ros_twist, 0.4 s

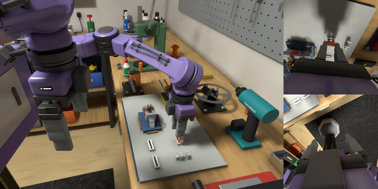R 346 -95 280, 0 0 -100, 0 -100 0, 94. L 595 102 75, 0 0 -100, 21 -98 0, 27. Base. Camera 483 -368 527, -2 83 -55, 100 1 -1

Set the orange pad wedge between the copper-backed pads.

right_twist: {linear: {x: 0.000, y: 0.000, z: 0.000}, angular: {x: 0.00, y: 0.00, z: 0.00}}
right_gripper: {position: 0.094}
left_twist: {linear: {x: -0.009, y: 0.008, z: 0.109}, angular: {x: 0.00, y: 0.00, z: 0.00}}
left_gripper: {position: 0.018}
cmd_vel: {linear: {x: 0.000, y: 0.000}, angular: {z: 0.000}}
